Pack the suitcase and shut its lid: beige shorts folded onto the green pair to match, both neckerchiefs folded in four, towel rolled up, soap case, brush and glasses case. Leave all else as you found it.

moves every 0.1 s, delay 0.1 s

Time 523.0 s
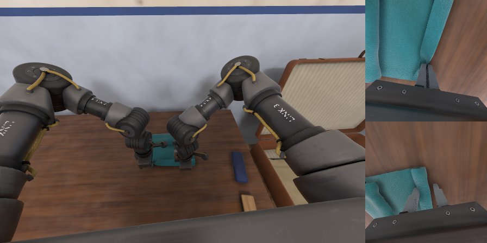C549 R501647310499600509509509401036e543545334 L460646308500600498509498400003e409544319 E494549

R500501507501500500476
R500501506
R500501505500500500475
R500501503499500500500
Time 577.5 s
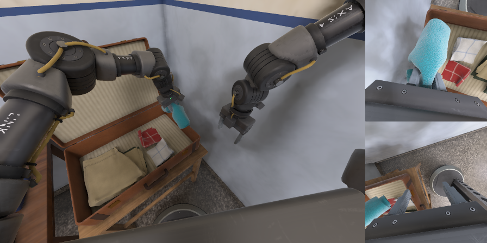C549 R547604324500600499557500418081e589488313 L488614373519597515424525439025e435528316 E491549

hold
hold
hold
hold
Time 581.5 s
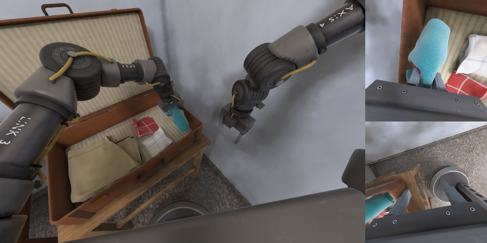C549 R547604324500600499557500418081e589488313 L487623373519597515424525440025e435533318 E491549

L500514501
L502514501501500499500
L503514502502500499500
L503515502502500498500
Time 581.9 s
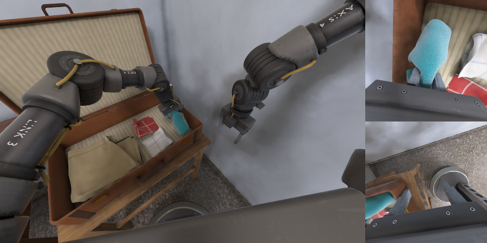C549 R547604324500600499557500418081e589488313 L487629374521596516425526440025e435538318 E491549

L503515502
L502514502501500498500
L502514502
L502514502502500498500
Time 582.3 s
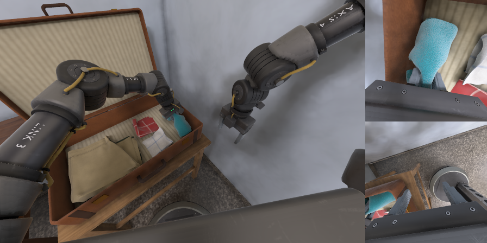C549 R548604324500600499557500418081e589488313 L489635374523596518425529440025e435543319 E491549

L502514501
L501511501502500499500
L501509501501500499500
hold
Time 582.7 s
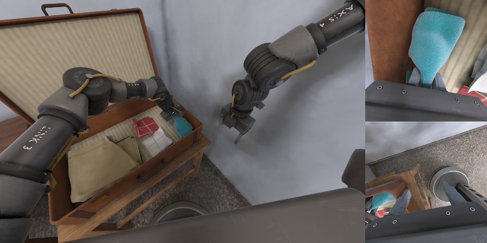C549 R548604324500600499557500418081e589488313 L489640375524595520426531441025e435547319 E491549

hold
hold
L500500500500500500514
L499500499500500500524
hold
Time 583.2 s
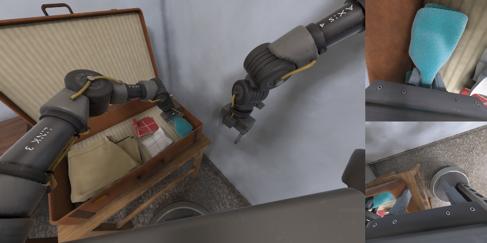C549 R547604324500600499557500418081e589488313 L489641375525595520426532441025e434548319 E491549

L498499499500500500523
hold
L498500498500500500506
hold
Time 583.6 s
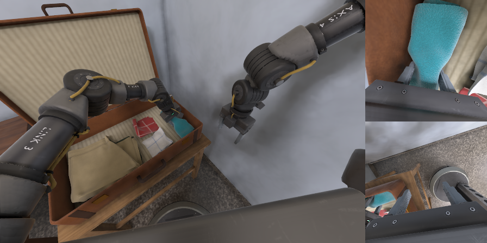C549 R547604324500600499557500418081e589488313 L489641375525595520426532441054e434548319 E491549

L499500499500500500505
L499499499
L498499499500500500506
L498499499
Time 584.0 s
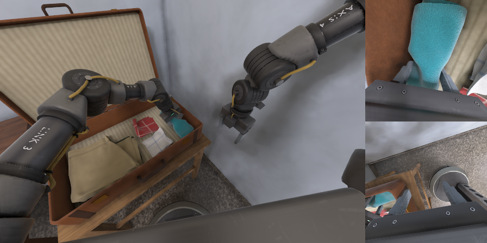C549 R547604324500600499557500418081e589488313 L488641374525595520426532441065e433548319 E491549

L499500499500500500505
L499500498
L499499498
L498495498
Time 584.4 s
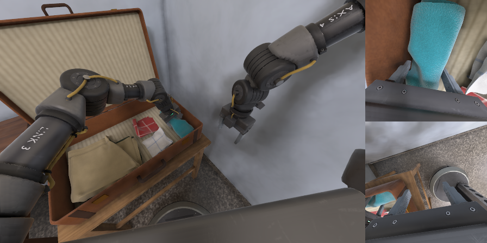C549 R547604324500600499557500418081e589488313 L488641374525595520426532441076e432548319 E491549

L498491498500500500503
L496486497
L496482496
L495479496e491480498
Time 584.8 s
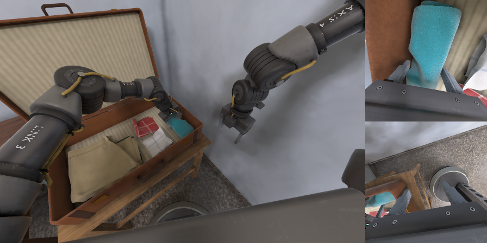C549 R547604324500600499557500418081e589488313 L487638373525595520426532441079e430545319 E491549

L495479496
L495479495499500501500
L496479495
L495479496498500502500
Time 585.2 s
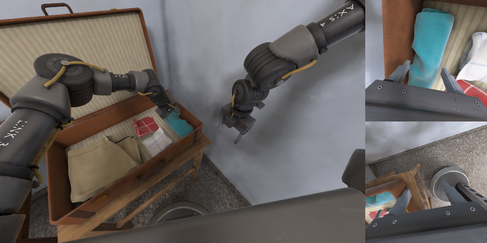C549 R547604324500600499557500418081e589488313 L485630371524595520426532441079e427538318 E491549

L495479496
L495479496498500502500
L495479495498500503500
L494479494497500504500
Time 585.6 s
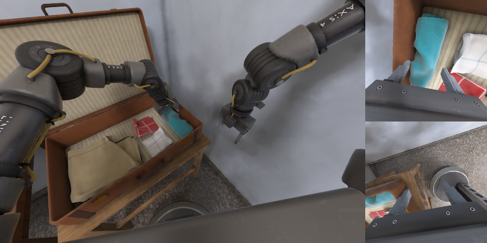C549 R547604324500600499557500418081e589488313 L483621370522596518425529440079e425531317 E491549

L495480494497501503500
L495481494497501503500
L495479494497500503500
L496480493498500503500
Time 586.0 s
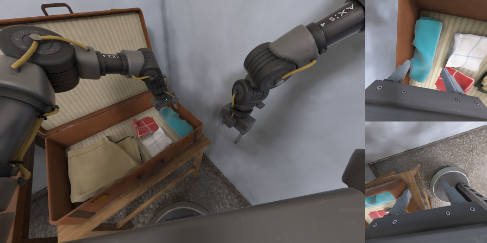C549 R547604324500600499557500418081e589488313 L481613367518597514424523439079e426524315 E491549

L495479493498500504500
L495480493497500504500
L496480493497500503500
L496484494498500502500
